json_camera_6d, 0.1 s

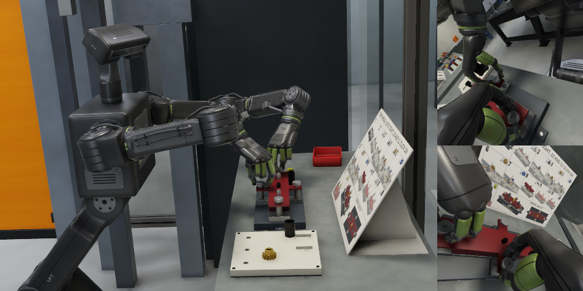R 122 106 1797, 7 95 29, 85 9 -52, 22, tips 15 28 124, 24 65 126, 7 65 125, -10 40 66, -21 39 59. L 186 68 1908, 7 96 28, 56 -27 78, 22, tips 15 -28 124, 24 -65 126, 6 -65 126, -10 -40 66, -21 -39 59. Base. Camera 703, -7 -96 -28
{"right": {"position": [0.122, 0.106, 1.797], "rotation": [0.519, -0.289, 0.805, 0.852, 0.094, -0.515], "gripper": 0.022, "thumb": [0.015, 0.028, 0.124], "index": [0.024, 0.065, 0.126], "middle": [0.007, 0.065, 0.125], "ring": [-0.010, 0.040, 0.066], "little": [-0.021, 0.039, 0.059]}, "left": {"position": [0.186, 0.068, 1.908], "rotation": [-0.822, -0.109, 0.558, 0.565, -0.272, 0.779], "gripper": 0.022, "thumb": [0.015, -0.028, 0.124], "index": [0.024, -0.065, 0.126], "middle": [0.006, -0.065, 0.126], "ring": [-0.010, -0.040, 0.066], "little": [-0.021, -0.039, 0.059]}, "base": [0.000, 0.000, 0.000]}

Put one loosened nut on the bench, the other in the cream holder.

{"right": {"position": [0.120, 0.106, 1.797], "rotation": [0.679, -0.257, 0.688, 0.731, 0.150, -0.665], "gripper": 0.004, "thumb": [0.015, 0.031, 0.124], "index": [0.024, 0.059, 0.126], "middle": [0.007, 0.060, 0.125], "ring": [-0.010, 0.040, 0.066], "little": [-0.021, 0.039, 0.060]}, "left": {"position": [0.186, 0.068, 1.908], "rotation": [-0.700, -0.167, 0.694, 0.711, -0.248, 0.658], "gripper": 0.004, "thumb": [0.015, -0.033, 0.124], "index": [0.024, -0.064, 0.126], "middle": [0.006, -0.059, 0.126], "ring": [-0.010, -0.040, 0.066], "little": [-0.021, -0.039, 0.059]}, "base": [0.000, 0.000, 0.000]}
